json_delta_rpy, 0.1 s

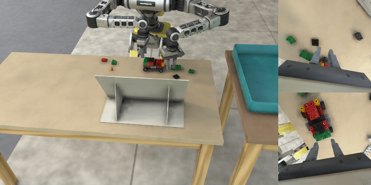R 323 36 104, 0 0 -100, 100 -4 0, 42. L 409 220 92, 0 0 -100, 54 -84 0, 26. Base. Camera 1622 380 948, -73 -21 -65, -26 97 -3

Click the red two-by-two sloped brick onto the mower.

{"right": {"position": {"x": -0.5, "y": -14.0, "z": 0.0}, "rotation": {"roll": 0.0, "pitch": 0.0, "yaw": 4.5}}}
